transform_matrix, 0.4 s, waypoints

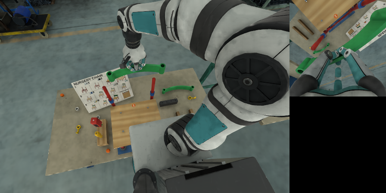R 433 129 537, 1 -1 -100, 100 -1 1, 14, tips 0 -2 146, 10 -2 149, 10 18 145, -11 18 146, -10 -3 148. Base. Head -12 62. Camera 4 174 1033, 46 -10 -88, -21 -98 0
matrix: 0.008 1.000 0.010 0.433 1.000 -0.008 -0.011 0.129 -0.011 0.010 -1.000 0.537; gripper: 0.014; thumb: 0.000 -0.002 0.146; index: 0.010 -0.002 0.149; middle: 0.010 0.018 0.145; ring: -0.011 0.018 0.146; little: -0.010 -0.003 0.148
base: 0.000 0.000 0.000
head: -0.210 1.082

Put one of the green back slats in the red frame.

matrix: -0.003 1.000 -0.001 0.406 1.000 0.003 0.006 0.176 0.006 -0.001 -1.000 0.543; gripper: 0.000; thumb: 0.000 0.013 0.136; index: -0.018 0.006 0.129; middle: 0.003 -0.003 0.133; ring: -0.001 -0.002 0.134; little: 0.014 0.005 0.130
base: 0.001 -0.001 0.000
head: -0.192 1.081
